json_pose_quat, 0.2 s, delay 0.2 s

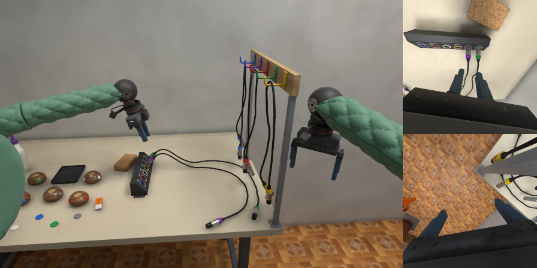R 850 -198 202, 0 0 -100, 0 100 0, 110. L 785 445 170, 24 -13 -96, 85 50 14, 28. Camera 103 -313 644, 74 52 -43, 57 -82 -1
{"right": {"position": [0.850, -0.198, 0.202], "rotation": [0.001, 0.000, -1.000, 0.001], "gripper": 0.110}, "left": {"position": [0.785, 0.445, 0.170], "rotation": [0.138, 0.498, 0.856, 0.003], "gripper": 0.028}}

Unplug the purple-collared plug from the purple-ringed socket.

{"left": {"position": [0.790, 0.452, 0.104], "rotation": [0.067, 0.439, 0.896, -0.030]}}
